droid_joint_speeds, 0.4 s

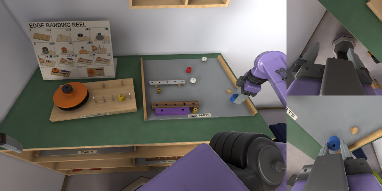R joints 120 133 76 110 -58 -132 -9, 213 -627 863, 0 0 -100, 59 -81 0, 39. L joints 165 -12 -11 120 35 -57 -6, 428 276 950, 0 0 -100, 0 -100 0, 94. Torso joints 674. Base. Head -31 52. Camera 114 -39 1383, 52 -32 -79, -52 -85 0

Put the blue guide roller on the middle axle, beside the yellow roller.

[-0.14, -0.31, -0.05, 0.45, 0.15, 0.16, 0.65, 0.99, 0.00, 0.00, 0.00, 0.00, 0.00, 0.00, 0.00, 0.00, -0.001, 0.000, 0.000, 0.000, 0.00, 0.00]
